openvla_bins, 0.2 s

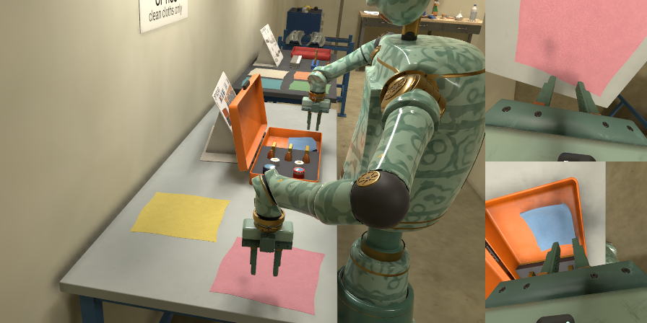R 294 -144 1907, -6 91 40, 98 12 -14, 24. L 51 250 1059, -5 91 40, 100 6 -3, 40. Base. Camera 726, 5 -91 -40

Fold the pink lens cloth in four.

128 128 128 128 128 128 56 128 128 128 128 128 128 93 128 128 128
